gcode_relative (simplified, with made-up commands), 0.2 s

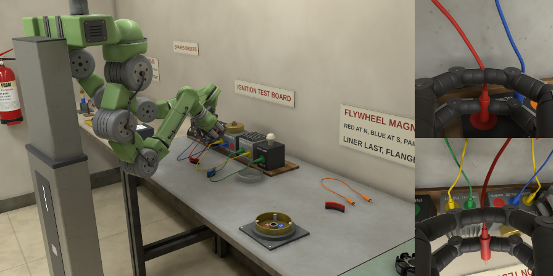R 503 -94 150, 64 16 -75, -5 99 16, 0, tips 17 -5 129, 18 4 129, -18 11 128, -18 -9 129. L 621 139 44, 4 29 -96, 10 95 29, 0, tips 19 4 129, 18 -4 129, -18 -9 128, -18 11 128. Base. Camera -551 -1405 673, 58 76 -30, 78 -62 -5

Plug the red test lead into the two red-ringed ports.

T2 M100 (thumb) -0.1 24.0 16.9
T2 M100 (index) 0.0 -31.0 27.0
T2 M100 (middle) 0.0 -27.5 24.5
T2 M100 (ring) 0.0 27.6 24.2
